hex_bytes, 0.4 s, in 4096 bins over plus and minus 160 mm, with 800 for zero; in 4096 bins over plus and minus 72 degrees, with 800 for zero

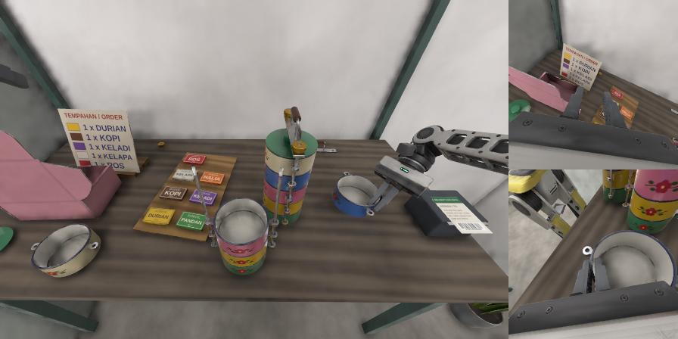R 313 403 309, -62 65 -45, -58 0 81, 7. L -389 96 308, -21 57 79, 97 0 26, 34. Base. Head -5 42. Camera 502, 0 67 74, 100 0 0

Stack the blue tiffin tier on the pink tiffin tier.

9F477078995C8036E8FFF800800800800800800AFE800800800800800
